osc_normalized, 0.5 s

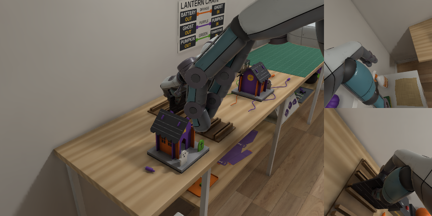R 875 -286 100, -6 -42 -91, 93 -35 10, 0, tips 22 46 153, 30 66 154, 6 66 154. L 504 545 524, 0 0 -100, -100 0 0, 119, tips 21 14 152, 30 -130 154, 6 -130 154. Base. Camera 528 810 667, 31 -83 -47, -94 -34 -2

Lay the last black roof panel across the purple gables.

[-0.152, 0.000, 0.236, 0.410, -0.172, -0.004, 1.00, 0.000, 0.000, 0.000, 0.000, 0.000, 0.000, 0.000, 0.000, 0.000, 0.000, 0.000, 0.000, 0.000, 0.000, 0.000, -1.00, 0.000, 0.000, 0.000, 0.000, 0.000, 0.000, 0.000, 0.000, 0.000, 0.000, 0.000, 0.000]
